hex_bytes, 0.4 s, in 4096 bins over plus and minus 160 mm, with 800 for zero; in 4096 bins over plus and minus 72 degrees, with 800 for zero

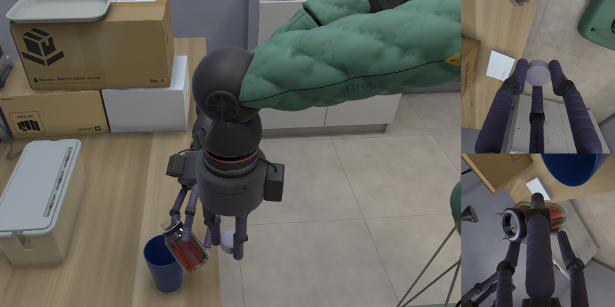R -72 571 450, -18 54 -82, 4 84 54, 59. L 1 460 360, 1 100 0, 61 0 79, 31. Camera 733, 0 65 76, 100 0 0

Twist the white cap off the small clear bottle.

7FC82B84E81B8008AC823800800800800800800FF8
